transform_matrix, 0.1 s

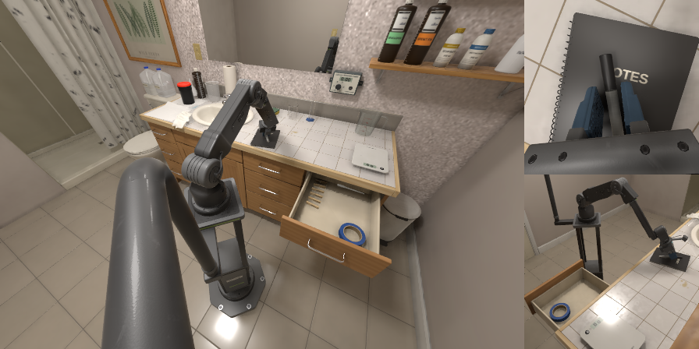R 376 511 223, 9 51 -86, 99 -16 0, 25. Camera 46 -421 780, 23 70 -68, 95 -31 0
matrix: 0.134 0.987 0.087 0.376 0.845 -0.159 0.511 0.511 0.518 0.005 -0.855 0.223; gripper: 0.025

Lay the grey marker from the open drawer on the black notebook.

matrix: 0.133 0.987 0.087 0.376 0.844 -0.159 0.512 0.511 0.519 0.005 -0.854 0.223; gripper: 0.030
